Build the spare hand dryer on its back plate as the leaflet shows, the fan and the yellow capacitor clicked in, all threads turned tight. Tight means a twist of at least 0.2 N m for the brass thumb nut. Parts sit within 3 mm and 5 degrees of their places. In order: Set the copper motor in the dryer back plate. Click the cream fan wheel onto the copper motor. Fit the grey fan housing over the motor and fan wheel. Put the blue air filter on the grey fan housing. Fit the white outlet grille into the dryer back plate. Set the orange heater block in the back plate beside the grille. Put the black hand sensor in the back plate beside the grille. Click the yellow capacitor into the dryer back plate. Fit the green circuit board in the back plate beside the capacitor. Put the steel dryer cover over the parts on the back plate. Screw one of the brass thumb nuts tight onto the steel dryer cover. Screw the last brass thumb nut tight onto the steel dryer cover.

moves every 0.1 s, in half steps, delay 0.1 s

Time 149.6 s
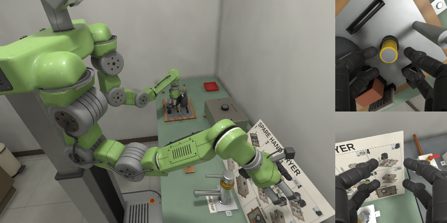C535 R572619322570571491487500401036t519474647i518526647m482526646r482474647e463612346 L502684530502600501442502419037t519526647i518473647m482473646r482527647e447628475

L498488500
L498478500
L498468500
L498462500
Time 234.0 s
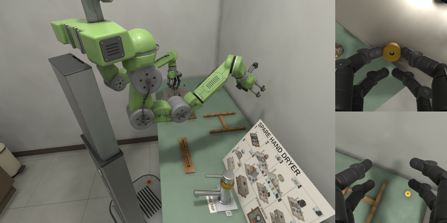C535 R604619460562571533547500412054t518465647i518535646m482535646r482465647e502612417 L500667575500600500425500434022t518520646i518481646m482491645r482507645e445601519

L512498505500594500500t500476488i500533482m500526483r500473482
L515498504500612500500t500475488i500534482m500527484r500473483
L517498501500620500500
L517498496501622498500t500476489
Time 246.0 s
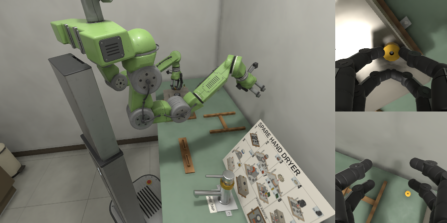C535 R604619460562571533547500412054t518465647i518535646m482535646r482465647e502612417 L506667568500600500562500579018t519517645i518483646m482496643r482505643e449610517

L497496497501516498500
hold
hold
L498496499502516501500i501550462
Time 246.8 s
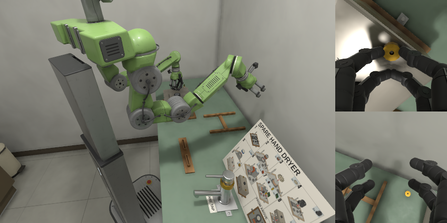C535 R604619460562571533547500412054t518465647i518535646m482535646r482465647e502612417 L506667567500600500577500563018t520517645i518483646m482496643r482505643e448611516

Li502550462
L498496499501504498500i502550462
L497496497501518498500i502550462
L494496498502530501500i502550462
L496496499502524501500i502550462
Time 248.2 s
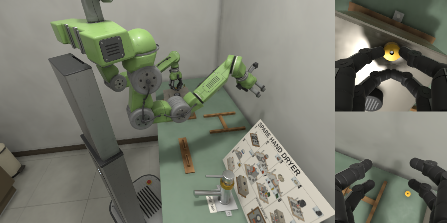C535 R604619460562571533547500412054t518465647i518535646m482535646r482465647e502612417 L505667567501600500591500541018t520517645i518483646m482496643r482505643e447613516

L500496500502506501500t498465479i503550462
Li503550462
Li503550462
L498498499500500500500i503550462
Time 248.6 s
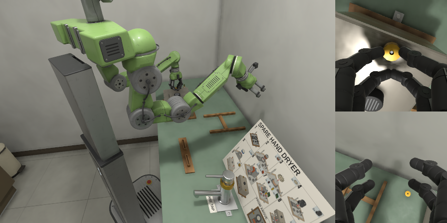C535 R604619460562571533547500412054t518465647i518535646m482535646r482465647e502612417 L505667567500600500592500540018t520517645i518483646m482496643r482505643e447613516

Li503550462
Li503550462
Li503550462
L498498499500500500500i503550462
Li504550462
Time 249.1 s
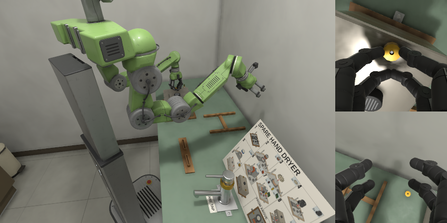C535 R604619460562571533547500412054t518465647i518535646m482535646r482465647e502612417 L505667567500600500591500542018t520517645i518483646m482496643r482505643e447613516

Lm500539467
Lm500538467r500462468
Lt498467481i500549464m500536469r500464470
Lt499483493i500527487m500518488r500482488
Lt500501500i500501500m500497500r500503500
Li500499500m500495500r500505500
Lt500501500i500499500m500495501r500505501
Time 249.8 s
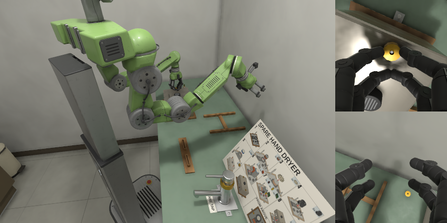C535 R604619460562571533547500412054t518465647i518535646m482535646r482465647e502612417 L505667567500600500590500543020t520519646i518482646m482495643r482506642e447612516

Lt500501500i500499500m500496501r500504501
Lt500503499i500498499m500496500r500504500
Lt499508500i500495500m500487502r500513502
Lt499506501i500494500m500486503r500513503
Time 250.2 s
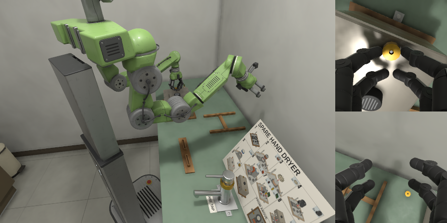C535 R604619460562571533547500412054t518465647i518535646m482535646r482465647e502612417 L505667567500600500591501542027t520522645i518479646m482488643r482512643e447613516

Lt499503501i500496500m500488502r500511502
Lt499499500i500499500m500494501r500506501
Lt500498500r500503501
hold
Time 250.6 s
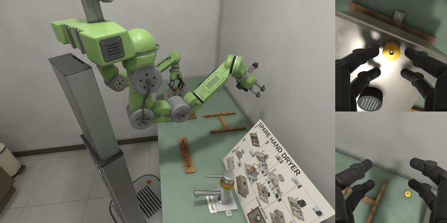C535 R604619460562571533547500412054t518465647i518535646m482535646r482465647e502612417 L505667567500600500591501542036t519526646i518475646m482475646r482524646e447613516

hold
hold
L497492500500502500500r500499500
L497484500501506498500
L498474499501506498500
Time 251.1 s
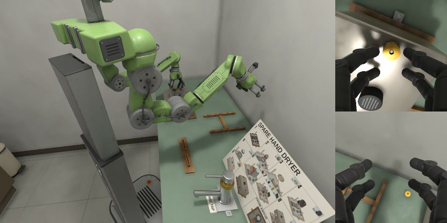C535 R604619460562571533547500412054t518465647i518535646m482535646r482465647e502612417 L505666567500600500591500541034t519525646i518475646m482475646r482526647e447612516

L497466497
L498460499
L498460499
L497470500
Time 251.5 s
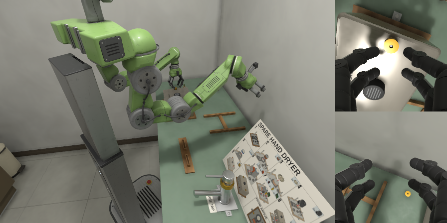C535 R604619460562571533547500412054t518465647i518535646m482535646r482465647e502612417 L505659567500600500592500539034t519525646i518475646m482475646r482525647e447610516

hold
hold
hold
hold
R499516492496498502500t500504500i500497500m500497500r500503500 L497486500501494498500
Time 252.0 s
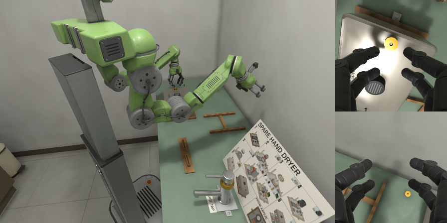C535 R604619460562571533547500412054t518465647i518535646m482535646r482465647e502612417 L505657567500600500592500539034t519525646i518475646m482475646r482525647e448608516

R500534482491494505500t500505500i500495500m500495500r500505500 L495474503501488498500
R500552474484492510500t500505500r500505500 L492472509503474497500
R501562470477488512500t500505500i500496500m500495500r500505500 L491478511505462494500
R504576464469482513500t500504500i500496500m500495500r500505500 L489480514508452491500
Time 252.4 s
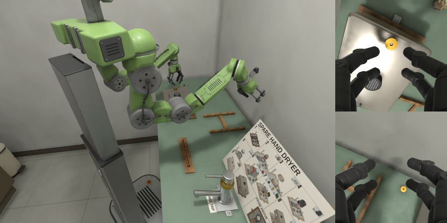C535 R605630456555578528552493415043t518471647i518531646m482530646r482470647e503613416 L504652569503600503584496554034t519525646i518475646m482475646r482525647e446606516

R505588460465476510500i500496500 L487480515507446488500
R503594456465472510500t500504499i500495499m500495499r500506499 L487482515506440487500
R503594456467470514500t500512497i500485496m500485496r500516496 L489484514504438485500
R506586458470472527500t500502500i500498500m500498500r500503500 L490484512506440484500
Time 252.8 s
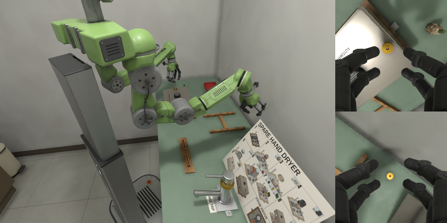C535 R606649447543588517569480430029t518478646i518523645m482522645r482479645e507615416 L502648572509599510553487584034t519525646i518475646m482475646r482525647e442606514

R507578464474474538500t500496501i500503501m500504501r500495501 L489484514506440484500
R507568467477476543500i500506502m500507502 L490486512503440481500
R506566471480478543500 L490486512501440480500
R504562477483482536500 L488486511501440480500
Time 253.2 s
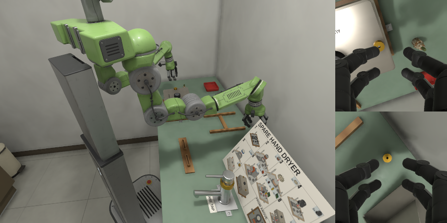C535 R607664440517598507583490445034t518475646i518525646m482525646r482475646e519611417 L500645575516597517516481597034t519525646i518475646m482475646r482525647e439607512

R501558483488486527500 L488486511499442479500
R499550489493492515500 L488486511498442477500
R497538495 L490486510496442476500
R496522499 L490488510495442478500
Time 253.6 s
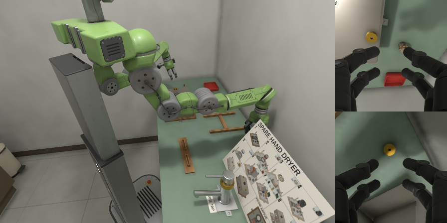C535 R607677437499600500588501453035t518474647i518525646m482526646r482474646e532605419 L499643578522594524471482594034t519525646i518475646m482475646r482525647e435608509

L488488511494442476500
L490488512495442475500
L491488511493442474500
L491488511490444474500
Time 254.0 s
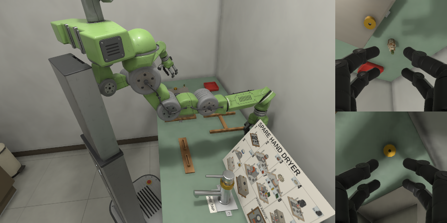C535 R607679437500600500588500453035t518474647i518525646m482526646r482474646e532606419 L497640580526591531432495573034t519525646i518475646m482475646r482525647e432608507

L491486511490444474500
L491488511489444473500
L490488510489444473500
L490488510487446471500
